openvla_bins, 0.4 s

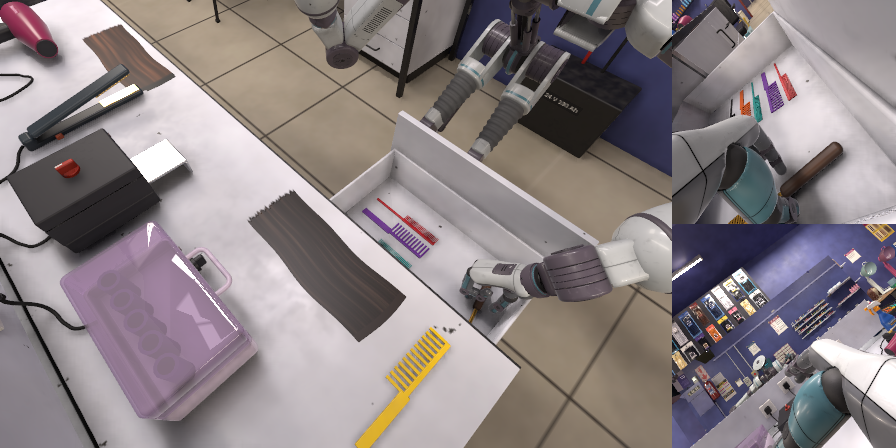R -176 -517 671, 6 92 -39, -95 -7 -32, 119, tips 21 -14 152, 30 130 154, 6 130 155. L 342 179 826, 4 70 72, 79 41 -44, 21, tips 22 -29 154, 22 -87 155, 8 -54 93. Camera 1429, 1 -51 -86

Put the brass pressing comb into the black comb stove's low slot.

128 128 128 128 128 128 255 128 128 128 128 128 128 128 128 128 128 130 135 129 130 129 46 128 128 128 128 128 128 128 128 128
